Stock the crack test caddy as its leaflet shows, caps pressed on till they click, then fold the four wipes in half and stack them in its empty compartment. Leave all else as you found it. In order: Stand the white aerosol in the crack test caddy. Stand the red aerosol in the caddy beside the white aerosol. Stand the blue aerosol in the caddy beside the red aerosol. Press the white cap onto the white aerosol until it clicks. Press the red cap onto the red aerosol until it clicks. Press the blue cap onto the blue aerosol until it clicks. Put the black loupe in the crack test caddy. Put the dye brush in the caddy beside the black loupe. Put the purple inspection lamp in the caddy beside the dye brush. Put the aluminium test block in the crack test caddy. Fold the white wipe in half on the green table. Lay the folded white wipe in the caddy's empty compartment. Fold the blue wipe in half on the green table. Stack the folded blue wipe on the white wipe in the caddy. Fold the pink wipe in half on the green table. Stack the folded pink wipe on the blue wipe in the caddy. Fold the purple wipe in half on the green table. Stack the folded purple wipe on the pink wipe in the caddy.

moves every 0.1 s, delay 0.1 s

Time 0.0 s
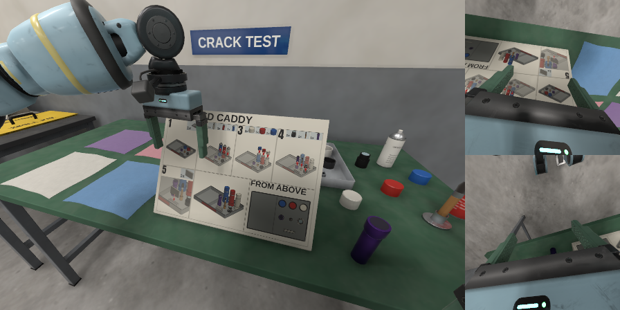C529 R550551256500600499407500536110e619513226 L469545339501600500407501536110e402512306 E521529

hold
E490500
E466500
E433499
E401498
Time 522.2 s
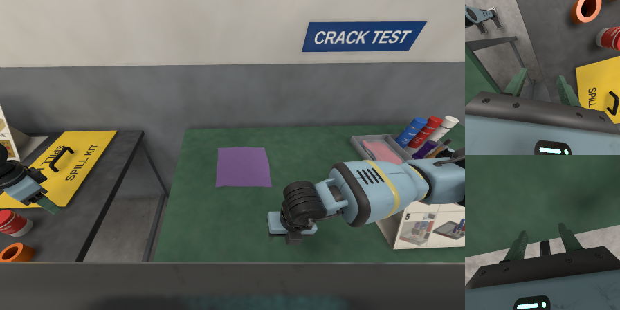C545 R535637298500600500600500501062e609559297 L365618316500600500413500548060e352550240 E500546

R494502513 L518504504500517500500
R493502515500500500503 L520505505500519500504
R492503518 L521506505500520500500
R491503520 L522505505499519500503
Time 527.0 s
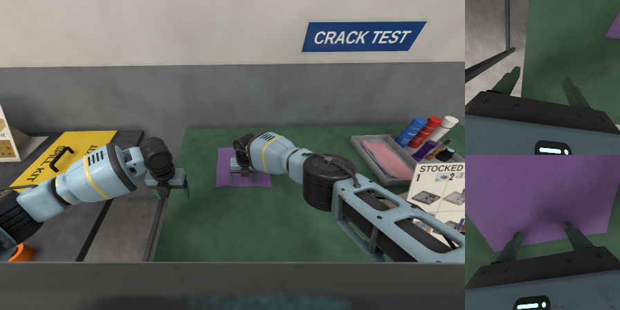C545 R510660367500600500600500502084e548575307 L447637335500600500600500502085e386581287 E500546

hold
R500502497
R500502493
R500502489
R500502487
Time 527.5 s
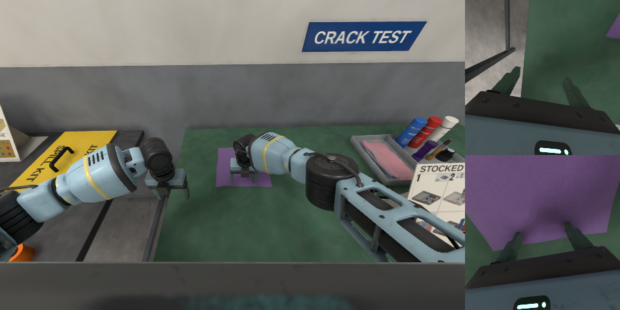C545 R510660366500600500600500502084e551575307 L447637334500600500600500502085e386581287 E500546

R500502486
R500502486
R501502487
R501502487
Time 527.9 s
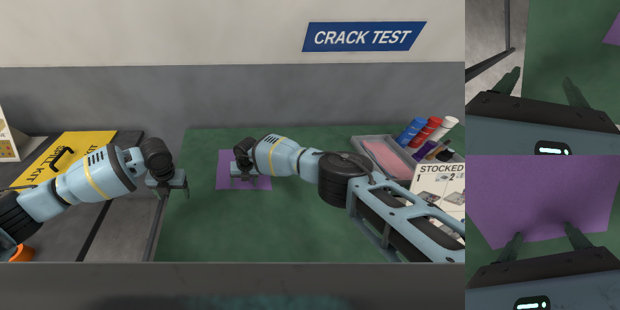C545 R510660361500600500600500502084e558574308 L447637334500600500600500502085e386581287 E500546

R500502487
R500502488
R500502492
hold
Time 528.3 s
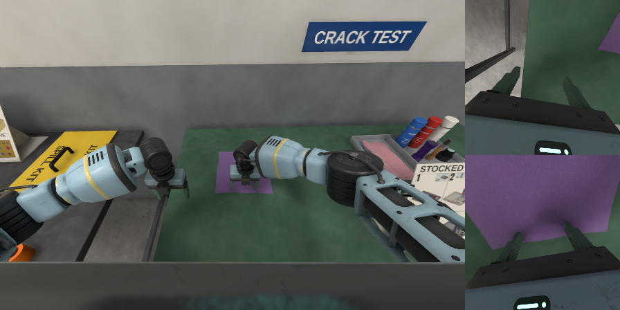C545 R510660357500600500600500502084e562574309 L447637334500600500600500502085e386581287 E500546

hold
R500502492 L502500501
R500502486 L503501503
R501502483 L505502504
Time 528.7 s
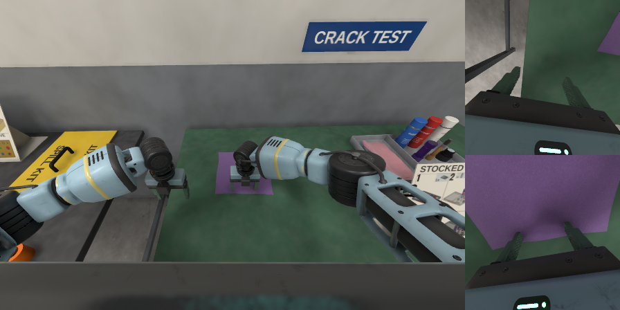C545 R510660355500600500600500502084e563574309 L447637334500600500600500502085e386581287 E500546

R501502481 L507503504
R501502481 L508503505
R500502481 L508503505
R500502480 L507503505
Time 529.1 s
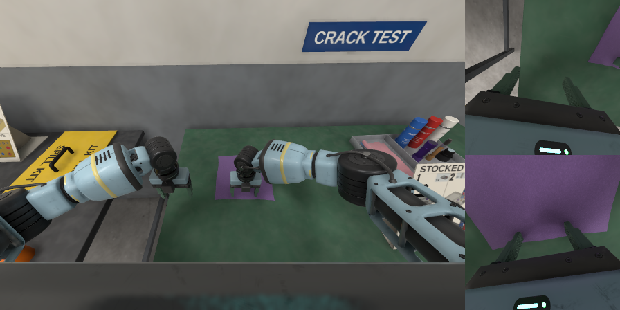C545 R510660348500600500600500502084e568573308 L450638336500600500600500502085e389582288 E500546

R501502480e509497500 L508503505
R501502480 L508503506
R501503481 L508503506
R501502481 L508503505
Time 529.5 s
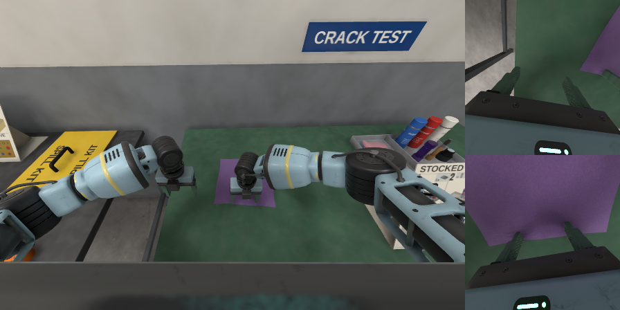C545 R510660341500600501600500502084e572572308 L453640339500600500600500502085e392583291 E500546

R501502480 L508503505
R500503479 L508502506
R500503480 L507502506
R501503480 L507503505
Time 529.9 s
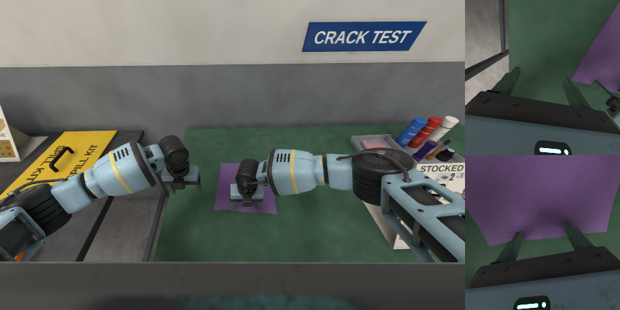C545 R510660334500600501600500502084e575572308 L457641341500600500600500502085e396584293 E500546

R501503480 L507503505
R501503481 L506502504
R501502483 L504501502
R501502488
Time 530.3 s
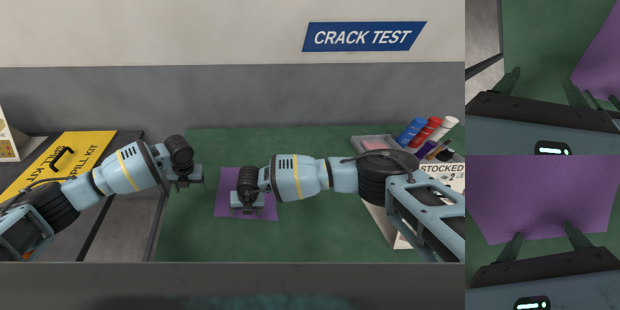C545 R510660327500600501600500502084e577572307 L459642343500600500600500502085e399584294 E500546

hold
hold
L500500501
hold
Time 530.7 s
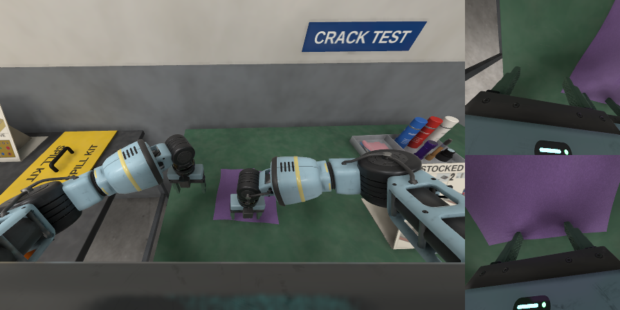C545 R510660325500600500600500502084e578572307 L460642343500600500600500502085e400584294 E500546

hold
R500503493 L503500501
R500503489 L506501503
R500503486 L508501505
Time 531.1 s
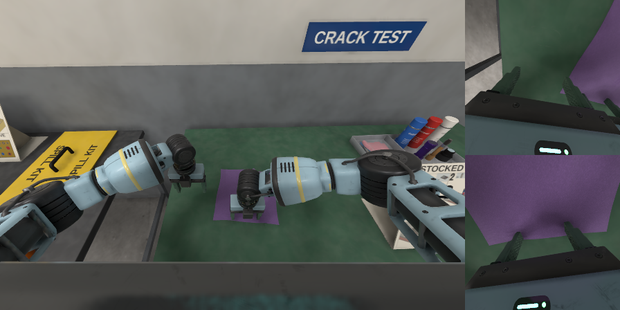C545 R510660324500600501600500502084e578572307 L461642344500600500600500502085e400584295 E500546

R501503484 L509501505
R500503483 L508501505
R500503482 L508501505
R500503481e501500500 L509500505
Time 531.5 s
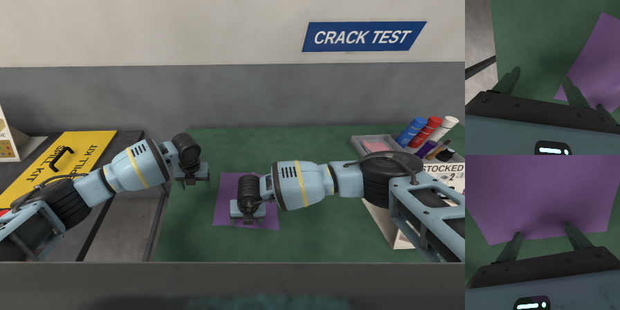C545 R510660319500600501600500502084e579573307 L464643346500600500600500502085e404584297 E500546

R500503481 L508500505
R500503481 L508501504
R500503481 L508501504
R500503482 L509500504
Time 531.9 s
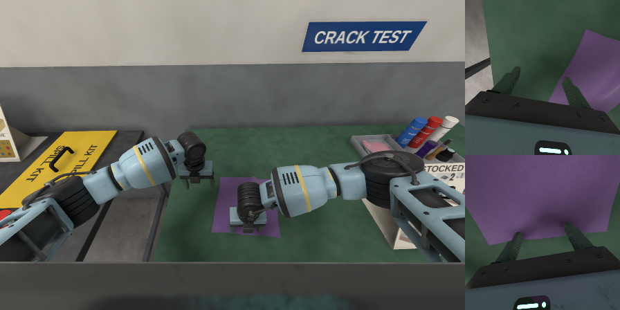C545 R510659312500600501600500502084e580573307 L468643348500600500600500502085e408584298 E500546

R500503481 L509500504
R501503481 L509501503
R501503481 L510501503
R500503481 L512501503
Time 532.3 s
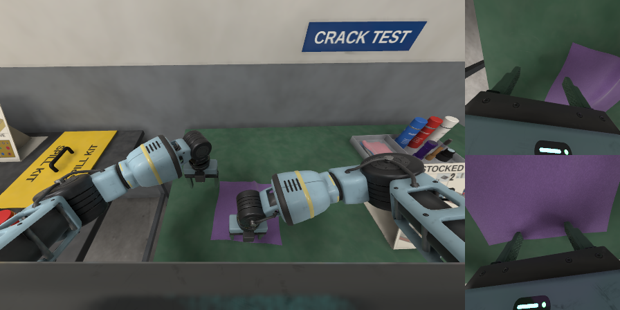C545 R510659306500600501600500502084e581574306 L472643350500600500600500502085e412584300 E500546

R500503481 L515501503
R500503481 L521502501500501500500
R500503481 L527503499
R500503482 L530503497500501500500
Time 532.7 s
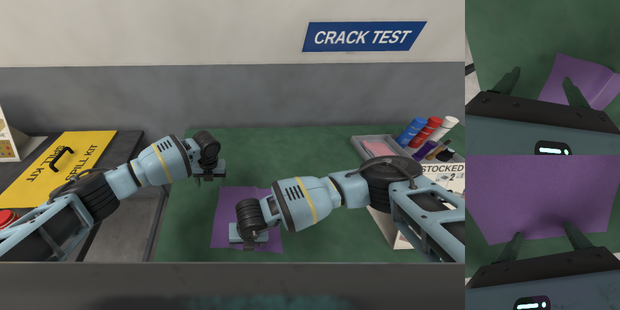C545 R510659300500600501600500502084e581575305 L478644351500600500600500501085e419585301 E500546

R501503484 L530502497
R501503489 L529502497501501500500
L529503497501502500500
L530503497
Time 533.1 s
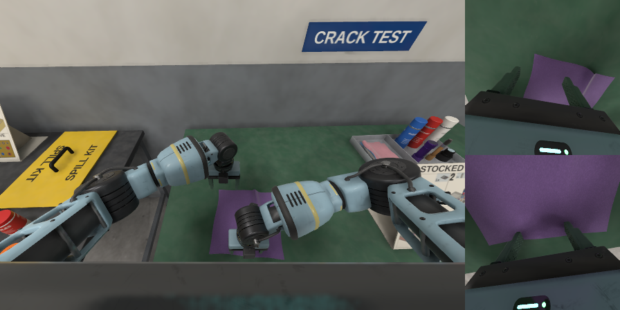C545 R510659296500600501600500502084e581576305 L492645349500600500600500500085e429585303 E500546

L530503497500501500500
L530502496500501500500
L528502497
L523502498500501500500
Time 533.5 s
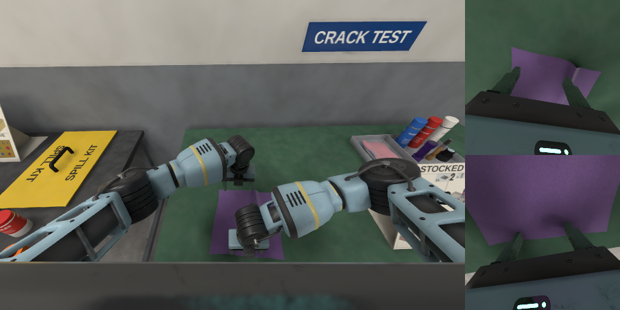C545 R510659296500600501600500502084e581576305 L506646348500600500600500498085e441585303 E500546

L517502498
L509501499
hold
hold
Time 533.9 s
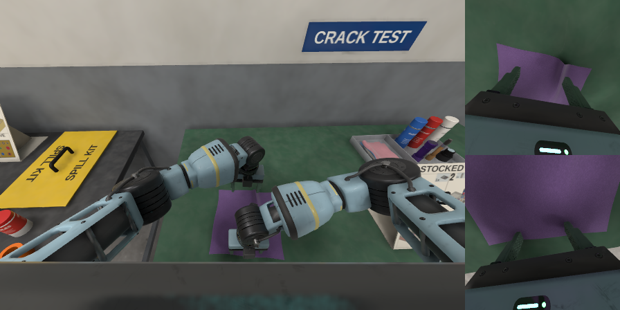C545 R510659296500600501600500502084e581576305 L511647348500600500600500497085e449584302 E500546

hold
R501500497
R501497498
R500495502500503500500
R500496505500505500500e501495501
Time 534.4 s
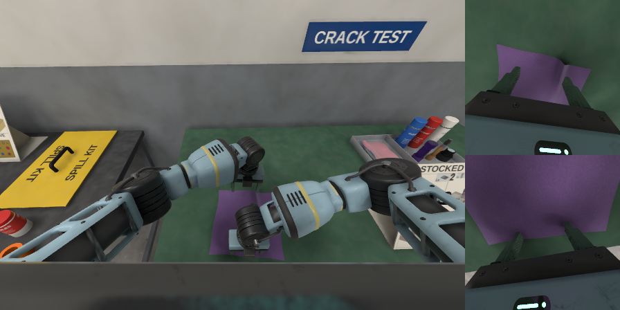C545 R510659295500600500600500502084e581576305 L512647347500600500600500497085e449584302 E500546

R500500505500505500500e501497501
R500502504500505500500
R500505501 L500501499
R500505501
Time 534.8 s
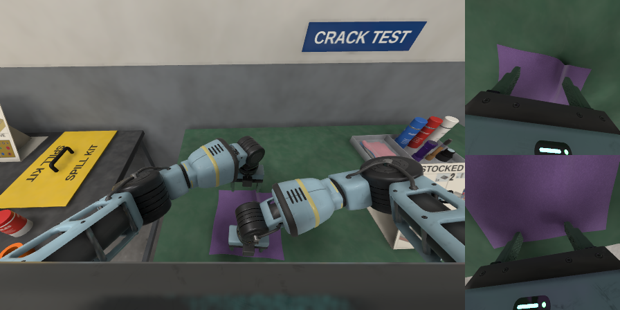C545 R510658297500600500600500495084e581575305 L511647347500600500600500497085e449584302 E500546

R500504500
R500502500
hold
hold
R500502500500500500497
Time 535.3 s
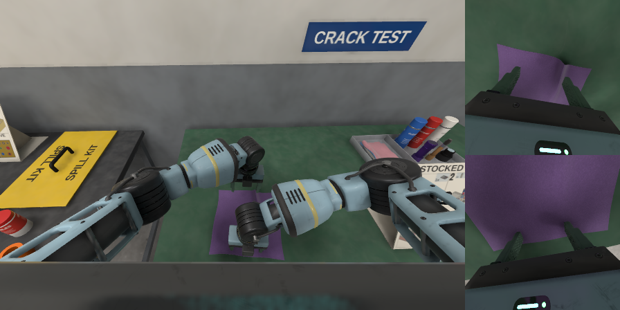C545 R510659297500600500600500494084e581576305 L511647348500600500600500497085e449584303 E500546

hold
R500502500500500501497
R500502500500500500497
R500502500500500500500
